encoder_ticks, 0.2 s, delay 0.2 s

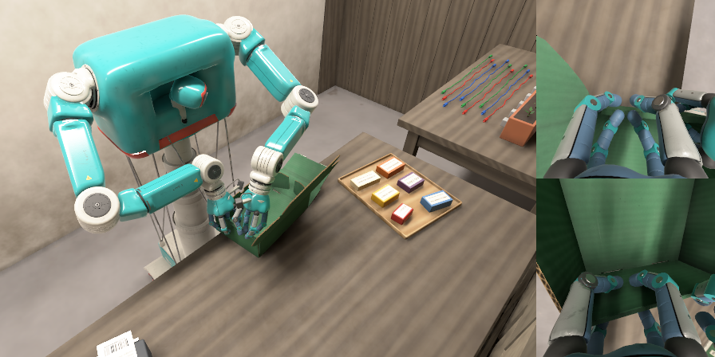R joints 54 29 -75 109 42 -87 129, 384 -77 828, 26 2 -96, 73 -66 19, 13, tips 0 -14 119, 16 0 121, 0 13 120, -13 0 119. L joints 60 17 -63 81 -116 61 -54, 465 -71 876, 12 -50 -86, -56 -75 36, 15, tips 0 17 123, 16 0 123, 0 -12 121, -12 0 120. Torso joints 491. Base. Camera 992 -467 1676, -55 50 -67, 69 73 -2
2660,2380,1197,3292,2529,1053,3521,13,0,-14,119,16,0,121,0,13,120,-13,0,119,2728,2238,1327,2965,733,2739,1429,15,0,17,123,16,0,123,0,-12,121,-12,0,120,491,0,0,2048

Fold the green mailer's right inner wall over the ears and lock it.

2660,2379,1198,3291,2531,1054,3521,9,0,-10,117,13,1,119,2,13,120,-8,1,116,2720,2232,1320,2948,731,2731,1421,27,0,17,123,16,0,123,0,-24,126,-24,0,126,490,0,0,2048
